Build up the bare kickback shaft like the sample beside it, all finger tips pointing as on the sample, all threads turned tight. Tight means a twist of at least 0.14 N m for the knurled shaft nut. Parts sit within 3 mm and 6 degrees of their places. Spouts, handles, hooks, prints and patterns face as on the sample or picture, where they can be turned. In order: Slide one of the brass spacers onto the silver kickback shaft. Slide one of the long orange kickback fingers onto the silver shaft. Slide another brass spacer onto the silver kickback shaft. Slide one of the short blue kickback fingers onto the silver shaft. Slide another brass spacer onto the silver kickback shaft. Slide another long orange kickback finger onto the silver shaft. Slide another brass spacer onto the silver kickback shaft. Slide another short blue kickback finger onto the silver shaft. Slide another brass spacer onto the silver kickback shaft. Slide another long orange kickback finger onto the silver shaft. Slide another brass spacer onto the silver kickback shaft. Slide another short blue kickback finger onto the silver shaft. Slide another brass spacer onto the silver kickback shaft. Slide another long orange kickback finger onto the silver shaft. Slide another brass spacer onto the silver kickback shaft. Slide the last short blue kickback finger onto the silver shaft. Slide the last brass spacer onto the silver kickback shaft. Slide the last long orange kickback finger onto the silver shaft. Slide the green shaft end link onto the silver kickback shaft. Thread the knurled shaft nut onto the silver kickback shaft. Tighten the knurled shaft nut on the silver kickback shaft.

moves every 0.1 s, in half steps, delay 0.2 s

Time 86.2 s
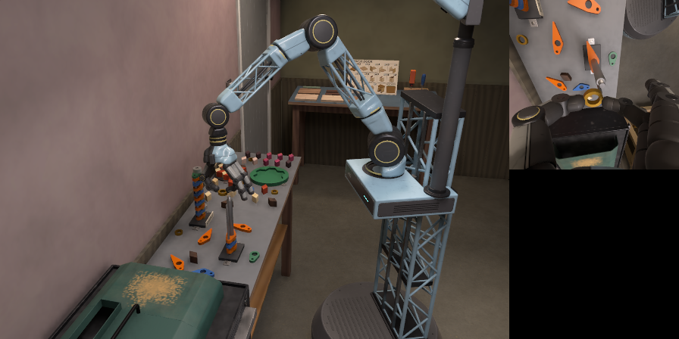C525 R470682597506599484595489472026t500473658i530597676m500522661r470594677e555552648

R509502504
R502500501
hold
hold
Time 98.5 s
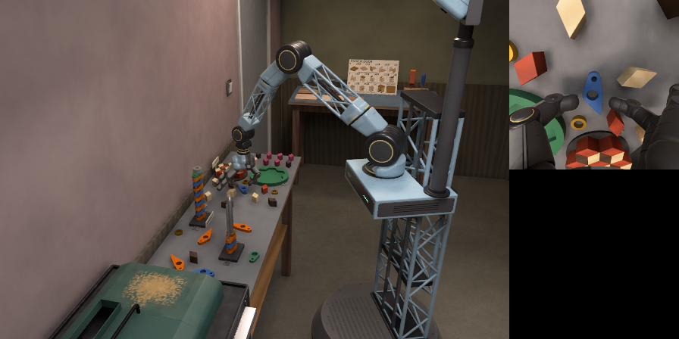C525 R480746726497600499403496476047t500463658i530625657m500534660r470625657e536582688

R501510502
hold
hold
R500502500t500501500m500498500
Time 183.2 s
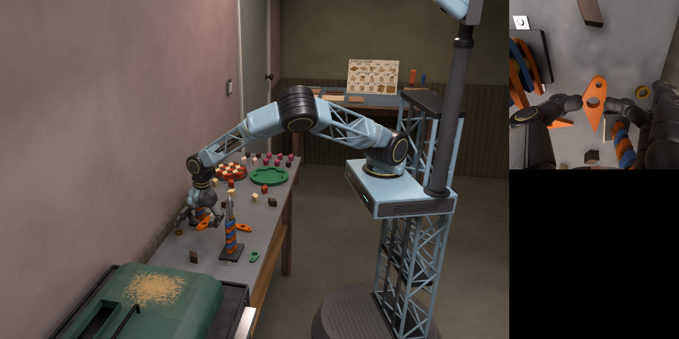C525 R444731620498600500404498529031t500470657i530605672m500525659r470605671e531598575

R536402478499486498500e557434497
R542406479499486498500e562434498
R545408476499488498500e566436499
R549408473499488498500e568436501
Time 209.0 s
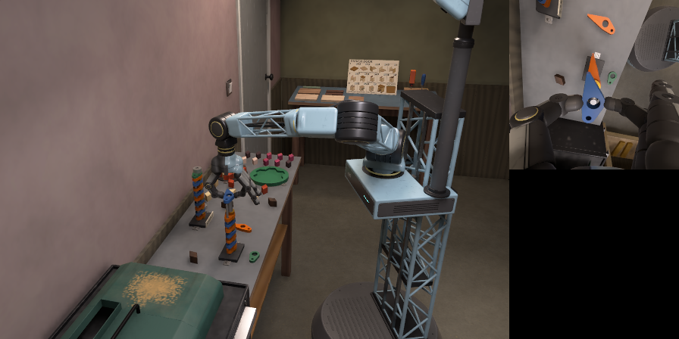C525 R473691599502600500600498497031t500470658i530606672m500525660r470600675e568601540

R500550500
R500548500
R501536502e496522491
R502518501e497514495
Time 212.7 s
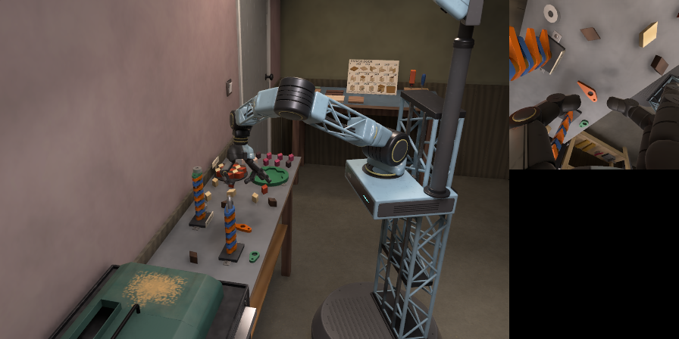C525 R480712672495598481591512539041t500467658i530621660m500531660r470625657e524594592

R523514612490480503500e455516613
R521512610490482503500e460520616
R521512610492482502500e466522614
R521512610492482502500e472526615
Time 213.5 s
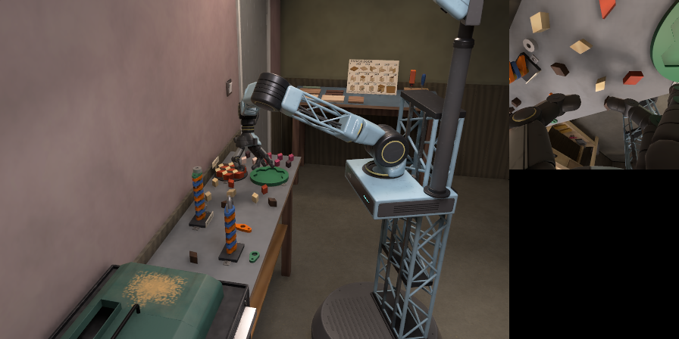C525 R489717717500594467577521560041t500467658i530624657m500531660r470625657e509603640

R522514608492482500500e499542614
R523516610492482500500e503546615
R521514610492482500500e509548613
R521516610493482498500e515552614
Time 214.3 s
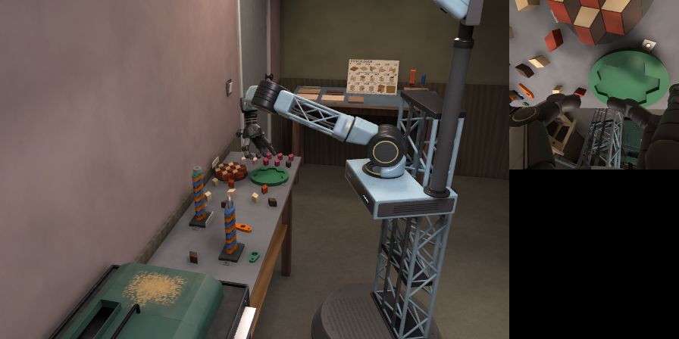C525 R497722759511590458561528574041t500467658i530624657m500531660r470625657e511621682

R518520584496486499500
R511524557498492499500
R505524534498496501500
R501518512
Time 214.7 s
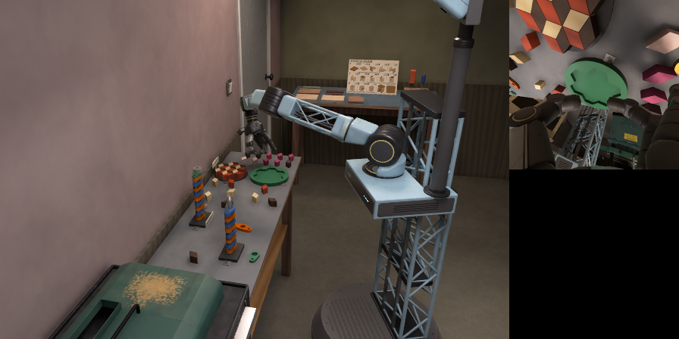C525 R501726780518587454552531580041t500467658i530624657m500531660r470625657e519633705

hold
hold
hold
R500512500
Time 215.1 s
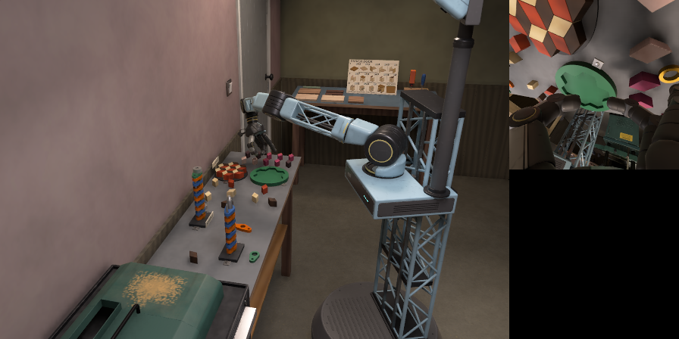C525 R502729785519587454550532580041t500467658i530624657m500531660r470625657e522638710

R500522500
R499530498
R499530498e495522497
R500526500
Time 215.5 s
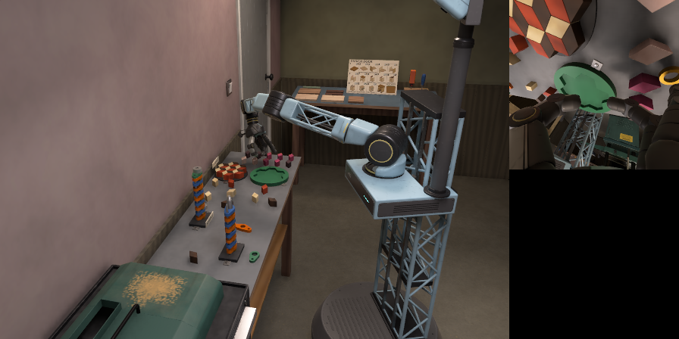C525 R502731785518587454550532580041t500467658i530624657m500531660r470625657e522639711

R498522501
R494514502
R488504501
R482500503
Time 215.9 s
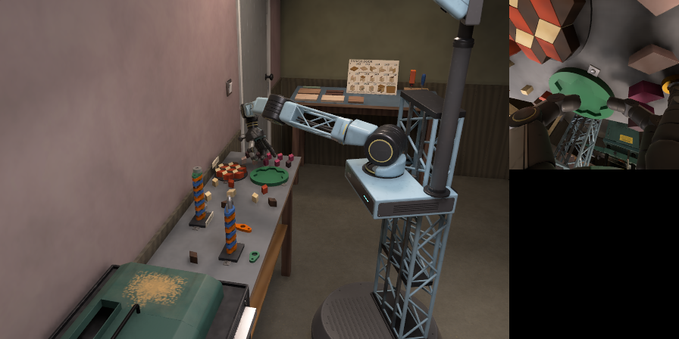C525 R502737785519587454551532580041t500467658i530624657m500531660r470625657e522643711

R483500505
R483500505
R486496504
R492484500
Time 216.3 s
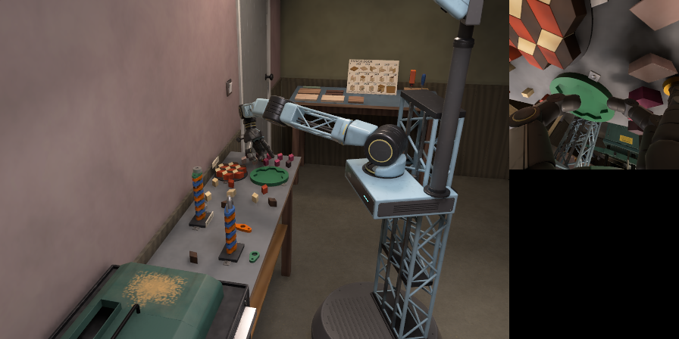C525 R499738785519587454550532580041t500467658i530624657m500531660r470625657e523645712

R498468501
R501458502502498501500
R504458507504496501500
R507472519511494503500
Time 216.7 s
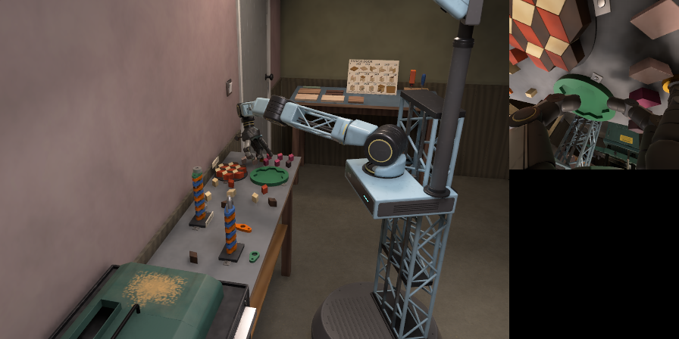C525 R497735786518587454551532580041t500467658i530624657m500531660r470625657e523644713

R513490534518490506500
R518504551529484509500e480484470
R522516567536480511500
R524526574541478514500
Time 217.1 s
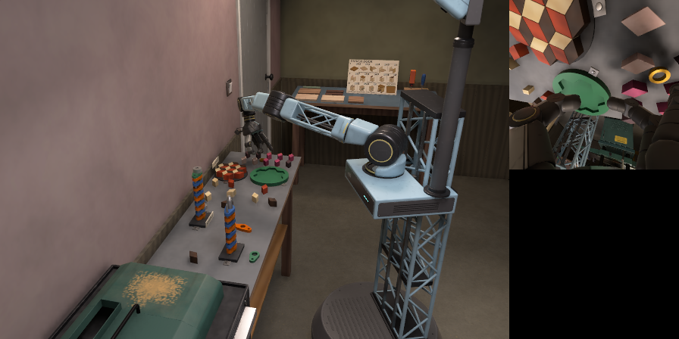C525 R498729791518591463545526586041t500467658i530624657m500531660r470625657e521637709

R527530578543478514500
R525530572541482514500
R518528561534486512500
R513526542523490508500
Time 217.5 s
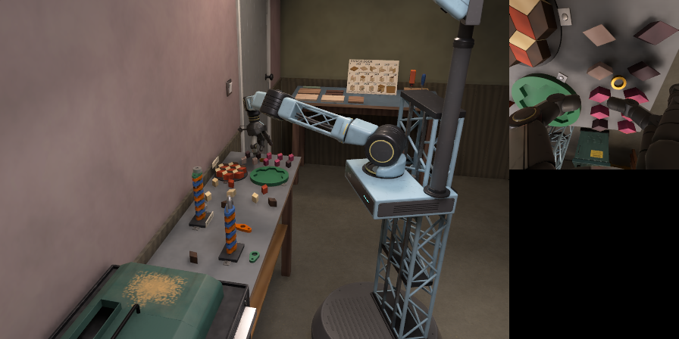C525 R503734805513598488531507595041t500467658i530624657m500531660r470625657e519635705

R509526525514494507500e493506489
R504516509
R502506501504500501500
hold
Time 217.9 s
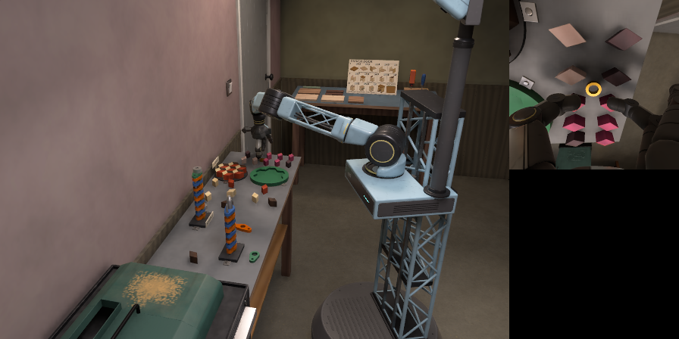C525 R505739815506600505524493597041t500467658i530624657m500531660r470625657e518634702

hold
R500508500498500492500
R502518499496500486500
R500524500496500486500
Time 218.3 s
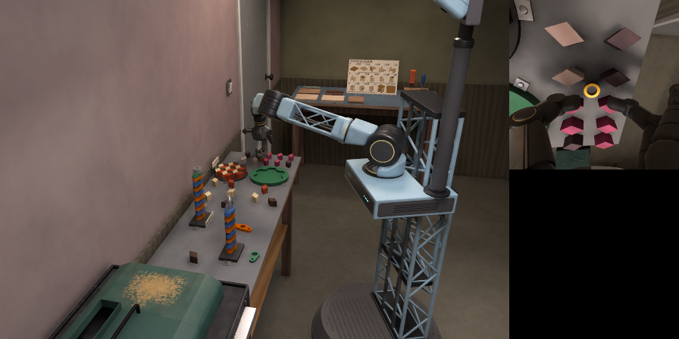C525 R506740815506600507524492597041t500467658i530624657m500531660r470625657e517634702

R500524500500500492500
R500522500499500496500
R502524499
R502522501
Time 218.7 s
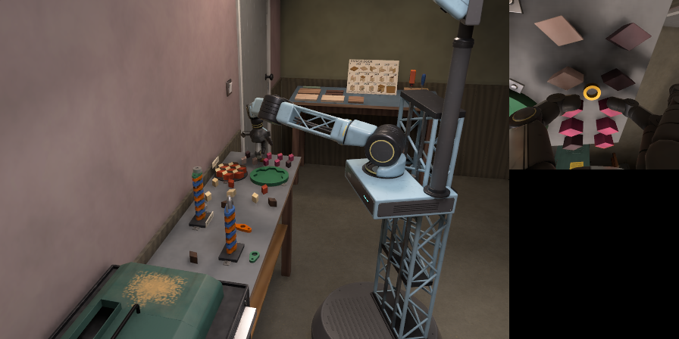C525 R506744815514599506523491597041t500467658i530624657m500531660r470625657e517641703

R500518500
hold
hold
hold
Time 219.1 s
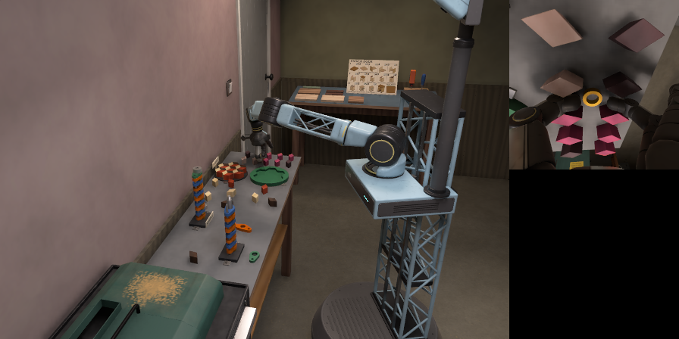C525 R506749815515599505523492597041t500467658i530624657m500531660r470625657e517644704

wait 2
R502500499t500504500m500496500
Rt500506500m500495500
Rm500495500
Rt500504500m500495500
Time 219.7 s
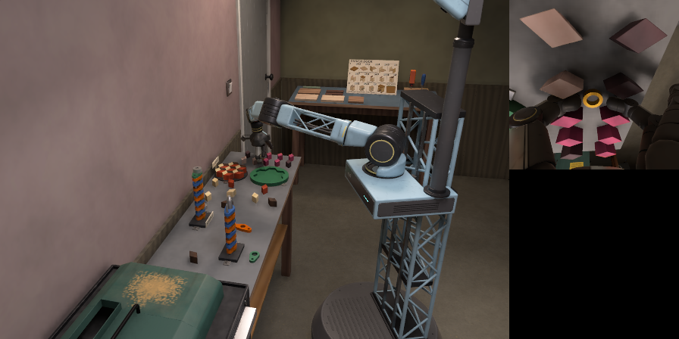C525 R506749815514599505523492597038t500468658i530624657m500529660r470625657e517644704

Rm500495500
Rt500503500m500495500
Rt500503500m500495500
Rt500500499m500498499
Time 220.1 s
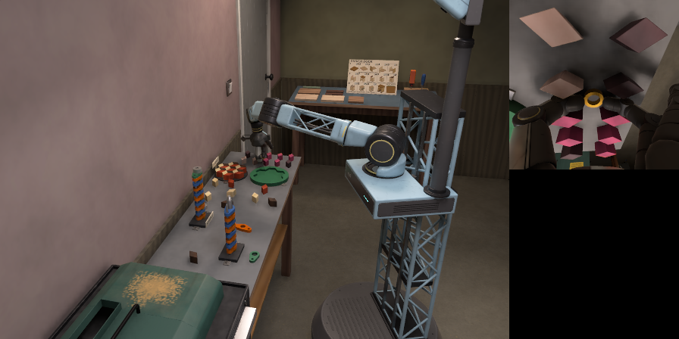C525 R506749815514599505523492597027t500473658i530624657m500523660r470625657e517644704

Rt500501498i500496503m500495497r500496503
R500500500i500494505r500494505
R500492500t500504499m500493498
R500482500t500505499i500495504m500493498r500495504
R500470500i500494505m500493497r500494505
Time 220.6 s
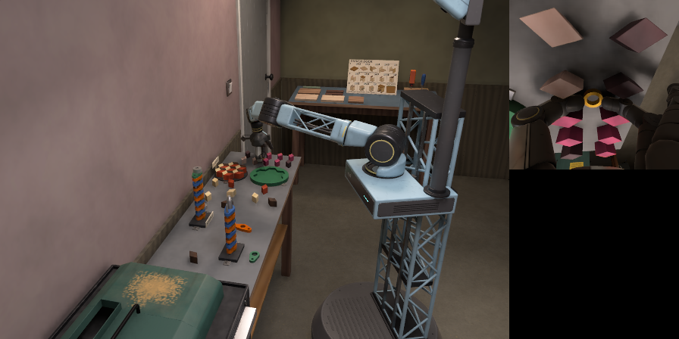C525 R506749815514599505523492597026t500472657i530621659m500522660r470621659e517644704

R500462500t500506498i500493505m500491496r500494505e497486490
R500456494t500507497i500493505m500490495r500493505
R497456482500498500500i500492505m500489495r500493505
R493452456500494500500t500508497i500493504m500488495r500494504
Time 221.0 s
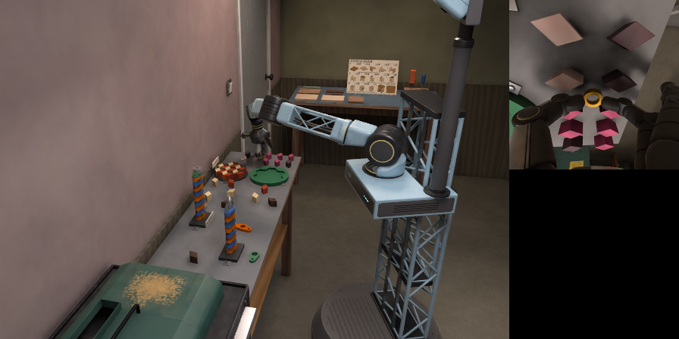C525 R506744815514599505523492597026t500473658i530614665m500522661r470615665e517641703

R490452428500488500500t500508496i500494504m500488494r500494504
R485456405500484500500t500509496i500495503m500487494e466438403
R482460393499482498500i500495503m500486493r500496502
R481464387499482498500i500495503m500485492r500497502
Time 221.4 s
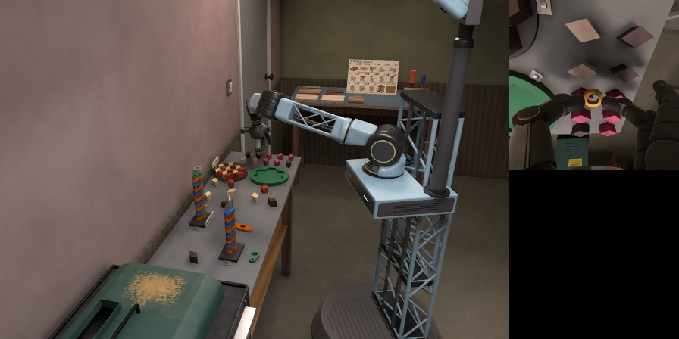C525 R505734805513599506517492598025t500473658i530605671m500522661r470607671e512628689

R483466387499482498500t500510495i500495502m500484492r500496502e482440393
R483468387498482499500i500495502r500495502e487448396
R481470387498482499500e494450398
R481470387498482499500i500497501r500495502e500448399
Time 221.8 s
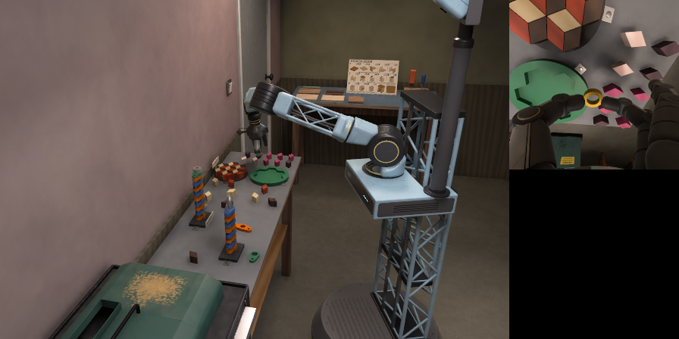C525 R501726782512599508504491600025t500473659i530599674m500522661r470602673e508615667

R483470387499482498500e505450400
R481470387498482499500e511452400
R481472387498482499500e515454401
R481470387498482499500e520456404
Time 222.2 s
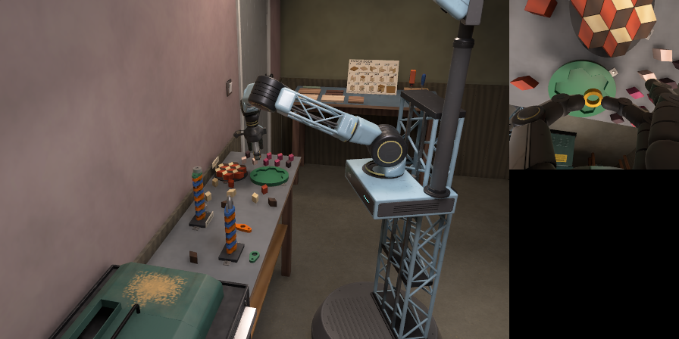C525 R498721762511599509493492599025t500473659i530596675m500522661r470597675e508607651

R483470387499482498500e525456405
R483472387499482498500e531458405
R481472387498482499500e534462408
R481472389498482499500i500499501r500498501
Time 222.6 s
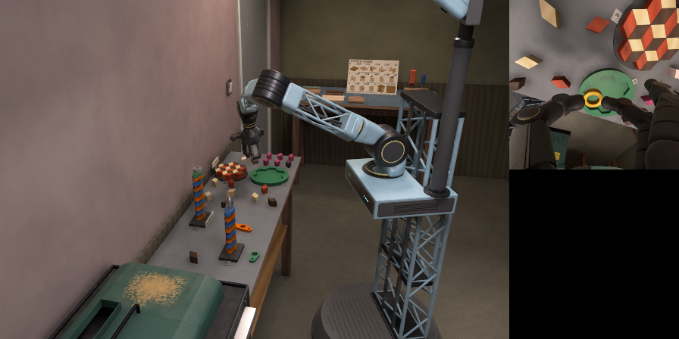C525 R494715738510599510480492598025t500473659i530595675m500522661r470596675e513597630

R481470389498482499500
R483470389499482498500e546466416
R481470389499482498500e548472415
R481472387498482499500e550474421
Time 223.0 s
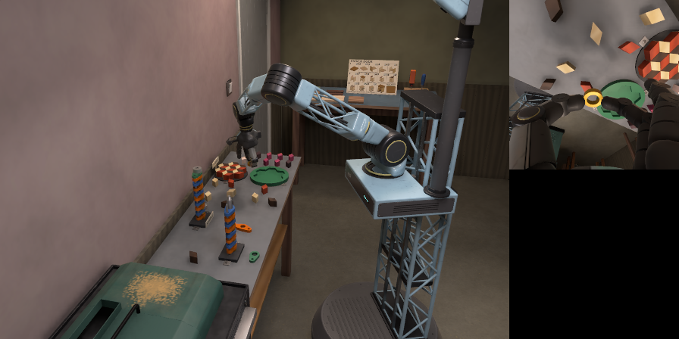C525 R491709715509599511467493594025t500473659i530595676m500522661r470595676e521589611

R481472387498482499500e553474426
R483472389498482499500e555474428
R483472387499482498500e558476431
R481472389500482500500e559478435
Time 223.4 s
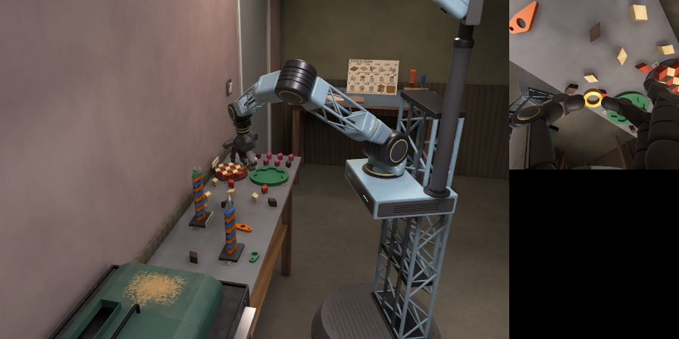C525 R487703692508599512455493589025t500473659i530594676m500522661r470594676e532583594

R481472389498482501500e561482441
R483472389498482499500e558484446
R481472389498482499500e557486450
R481472389499482498500e558486452
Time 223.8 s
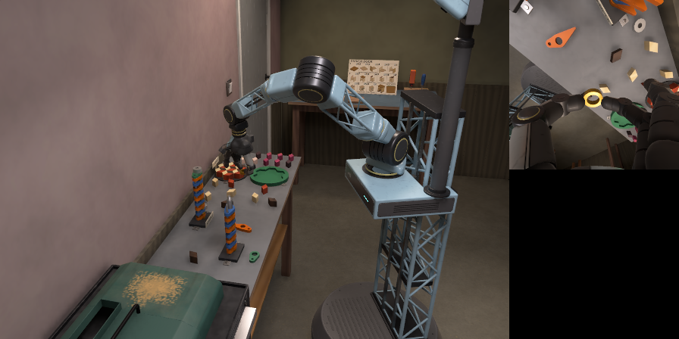C525 R483697669506599513444493582025t500473659i530594676m500522661r470594676e544578580

R483474389500482500500e556490454
R483474387498482501500e553492459
R481474387498482499500e550494462
R481474389498482499500e545496467
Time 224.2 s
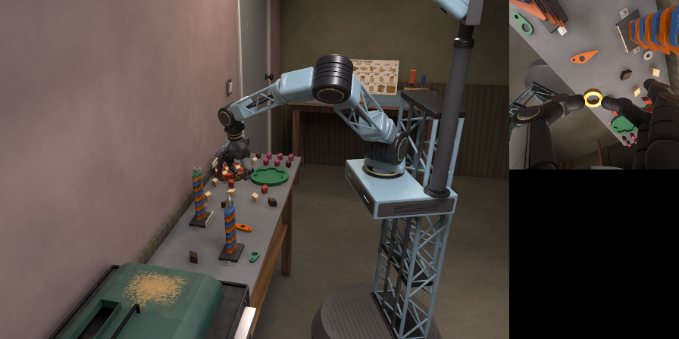C525 R480692646505599514433493574025t500473659i530594676m500522661r470594676e557575569

R481476387498482499500e543498468
R483478389500484500500
R482482393500484500500
R486488407498486499500
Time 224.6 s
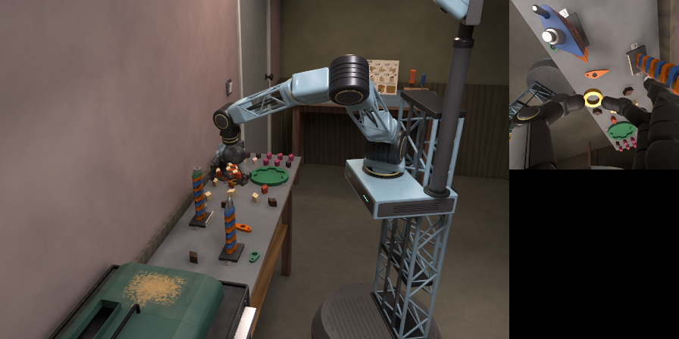C525 R476686623504599514424494565025t500473659i530594676m500522661r470594676e567575561

R487494425498488499500e516508481
R491498449
R495502464500496500500
R498500484
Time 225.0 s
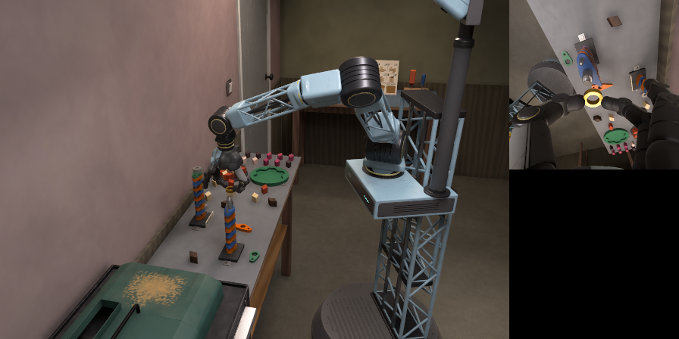C525 R473684604503599514418494557025t500473659i530594676m500522661r470594676e573576557

R499500496498498501500
hold
hold
R501508502
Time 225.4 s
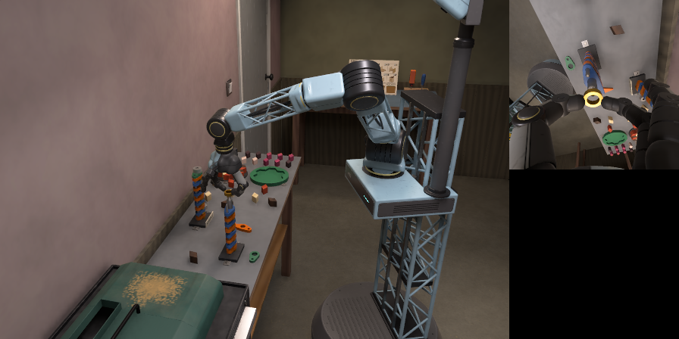C525 R472684599503599514417494555025t500473659i530594676m500522661r470594676e573577555

R501516502501500498500
R501522502
R500522500501500498500
R500520500
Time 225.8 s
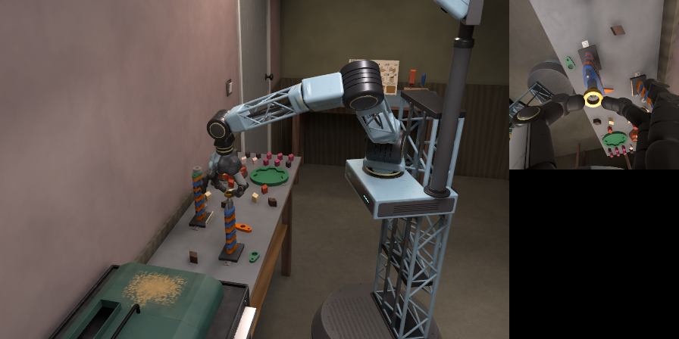C525 R472686599503599514417495555025t500473659i530594676m500522661r470594676e573577555

R500522500
R500530500
R501536502e491520488
R501536502e491520488
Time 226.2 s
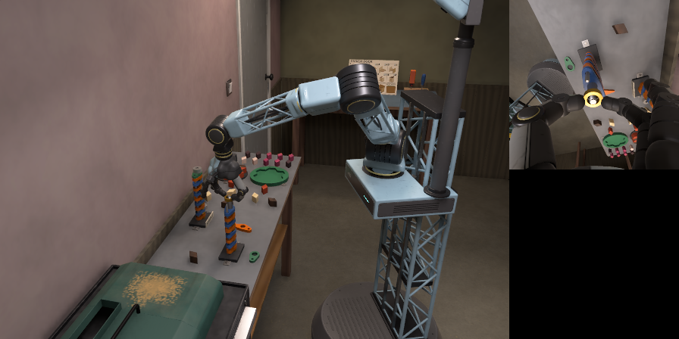C525 R472690599504599515417495555025t500473658i530594676m500522661r470594676e571579554

R501530502
R501516502
R501506502
hold
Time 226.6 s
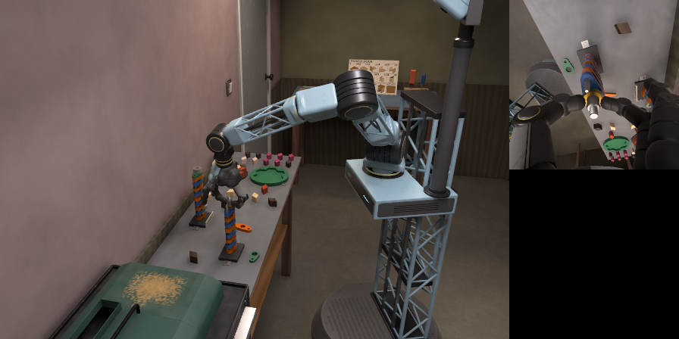C525 R472697599504599515417495555023t500474658i530594676m500520660r470594676e568583552

hold
Rt500505498m500492497
Rt500500501m500499500
Rt500499500m500501500
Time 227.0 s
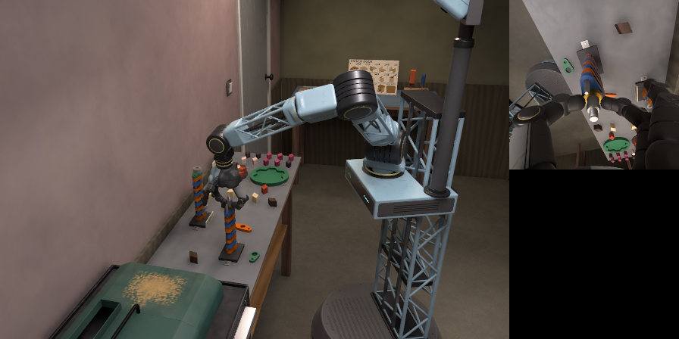C525 R472698599504599515417496555023t500474658i530594676m500521660r470594676e568583552

hold
Rt500498500m500502500
Rt500497500i500507497m500504500r500507497
Rt500495500i500518490m500507500r500517491
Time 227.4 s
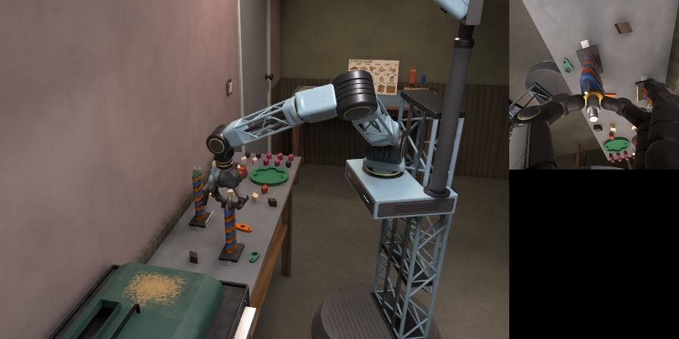C525 R472698599504599515417495555025t500473658i530594676m500521661r470594676e568583552

Rt500492500i500520489m500509499r500517491
Rt500492500i500518488m500509499r500516489
Ri500513490r500513490
Rt500498500i500505496r500511491
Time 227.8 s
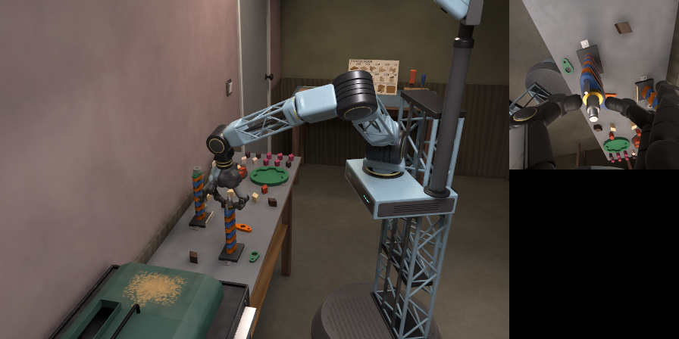C525 R472698599504599515417495555038t500467658i530614666m500529660r470611668e568583552

Ri500503497r500508494
Ri500505496
Ri500505495
R506496507500506500500
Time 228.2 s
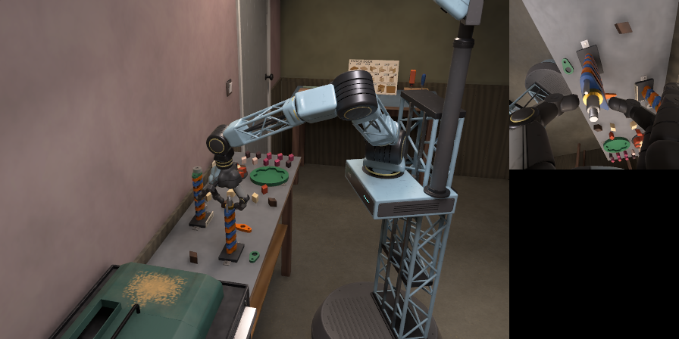C525 R472698599504599515417495555046t500464658i530620661m500534660r470624657e568583552

R514486521499514502500
R523478540497526503500
R529476556497538503500
R532490568497548505500e496494509
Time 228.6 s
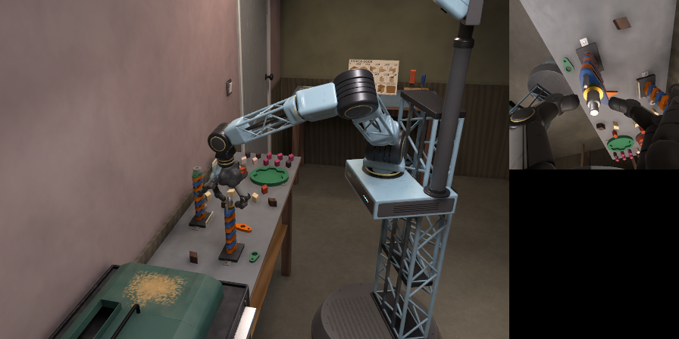C525 R474696603504599513422495563046t500464658i530624657m500534660r470624657e569581554

R529514571495554505500e483508505
R525542570495556505500
R515566566497554503500
R512580561497550503500
